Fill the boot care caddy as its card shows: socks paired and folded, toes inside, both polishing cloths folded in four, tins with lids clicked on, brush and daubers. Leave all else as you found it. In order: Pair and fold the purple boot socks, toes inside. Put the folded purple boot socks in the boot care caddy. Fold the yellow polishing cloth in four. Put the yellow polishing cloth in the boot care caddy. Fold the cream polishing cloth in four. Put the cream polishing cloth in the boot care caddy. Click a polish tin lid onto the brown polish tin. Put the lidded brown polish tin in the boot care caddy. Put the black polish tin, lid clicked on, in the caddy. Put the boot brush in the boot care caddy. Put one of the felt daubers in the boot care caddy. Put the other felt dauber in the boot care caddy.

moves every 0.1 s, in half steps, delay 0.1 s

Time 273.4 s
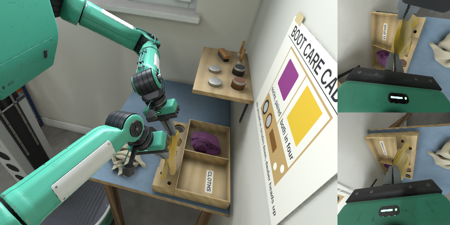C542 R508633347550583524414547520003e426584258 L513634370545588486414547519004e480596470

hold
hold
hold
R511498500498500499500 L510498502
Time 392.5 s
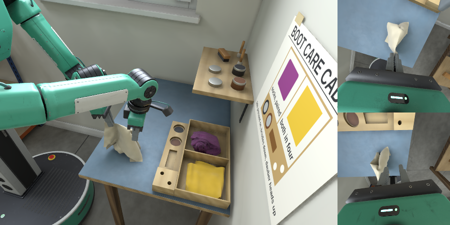C542 R481633365490599500495500400030e414561308 L453645388520598499493500400002e398635457

R489498438501492475500
R488496436502492473500
R487498438502492471500
R484498439502492471500
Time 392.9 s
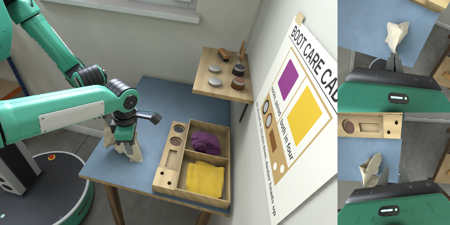C542 R479633351509600502501501400030e406559289 L453645388520598499493500400002e398635457

R482498440502492473500
R482498440502492473500
R480498439502492471500
R475498440502492471500
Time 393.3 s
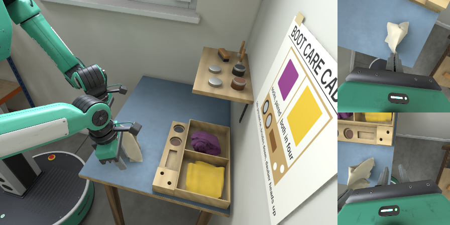C542 R476633339528596504507502400030e393558272 L453645388520598499493500400002e398635457

R471498440502492473500e430504442
R468500441502492473500e425502444
R466498443502490471500
R464498448502492473500
